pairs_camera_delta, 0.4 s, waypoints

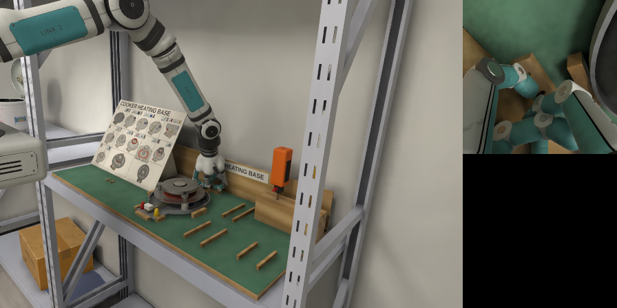R -70 119 1102, 2 83 56, -84 -29 45, 17, tips 0 -16 132, -14 4 114, 10 13 133, -10 13 133, 21 7 88. Base. Camera 451, 6 -96 -28

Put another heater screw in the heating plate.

position x=+1 y=+3 z=+2 grip=-1 thumb thumb_x=+0 thumb_y=+0 thumb_z=+1 index index_x=-2 index_y=+1 index_z=-4 middle middle_x=+0 middle_y=+0 middle_z=-1 ring ring_x=+0 ring_y=-1 ring_z=-1 little little_x=-1 little_y=-1 little_z=+4
